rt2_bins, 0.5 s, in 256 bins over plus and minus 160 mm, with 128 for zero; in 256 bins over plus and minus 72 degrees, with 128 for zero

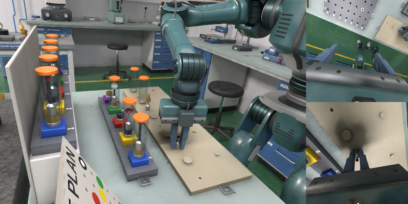R 473 -54 879, -1 0 -100, -92 40 1, 15. L 370 251 1159, 0 0 -100, 0 -100 0, 110. Base. Camera 794 304 1213, -49 -76 -42, -86 51 8

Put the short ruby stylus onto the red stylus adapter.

0 142 105 163 128 128 170 231 128 128 128 128 128 128 0 128 128 128
